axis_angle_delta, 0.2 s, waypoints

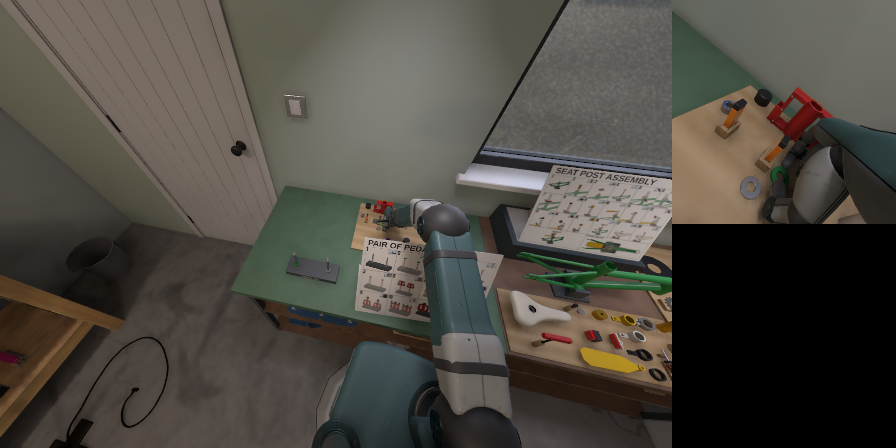R 700 272 10, -1 11 -99, 97 23 2, 9, tips 18 28 107, 18 62 108, 6 44 68. Base. Head 25 52. Camera 8 205 858, 56 26 -79, 42 -91 0

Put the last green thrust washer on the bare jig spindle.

position: -0.5 -0.2 2.0; rotation: -0.57 0.32 -0.76 0.8; gripper: 0.6; thumb: -0.1 0.0 -0.1; index: 0.1 -0.4 -0.2; middle: 0.0 0.0 -0.3
base: 0.0 0.0 -0.1
head: -0.4 0.0
